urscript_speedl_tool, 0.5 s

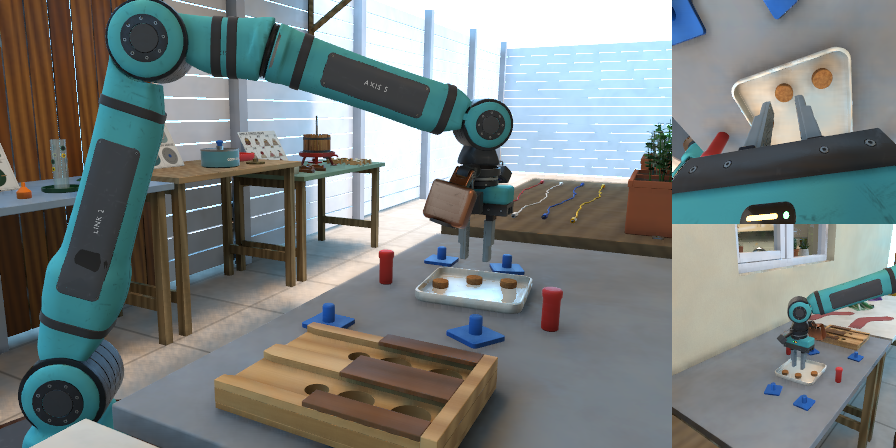R 246 245 978, 0 100 0, 86 0 -50, 29. Camera 304, 0 19 98, 100 0 0

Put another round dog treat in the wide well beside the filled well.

speedl(in_tool([0.004, 0.001, 0.071, 0.00, 0.00, 0.00]), a=5)
rq_move(153)
